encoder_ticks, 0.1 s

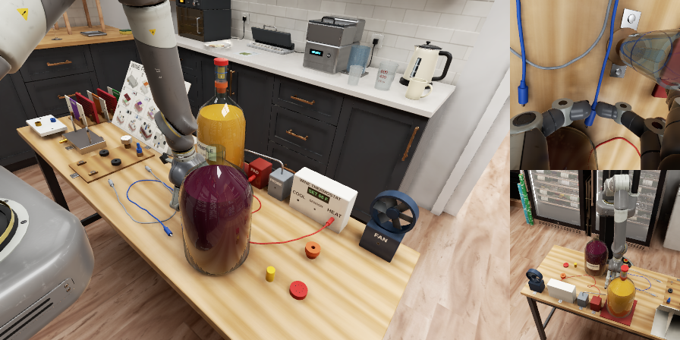R joints -15 52 1 114 -34 13 46, 534 103 36, 10 -7 -99, 99 -6 11, 5, tips 0 -17 157, 30 108 170, 0 11 160, -30 106 171. Torso joints 868. Base. Camera 53 -359 610, 72 40 -56, 52 -85 6
1881,2637,2055,3346,1660,2193,2568,5,0,-17,157,30,108,170,0,11,160,-30,106,171,868,0,0,2048

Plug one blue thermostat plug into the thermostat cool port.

1897,2615,2073,3355,1629,2212,2582,0,0,-15,156,30,106,170,0,7,157,-30,102,173,868,0,0,2048
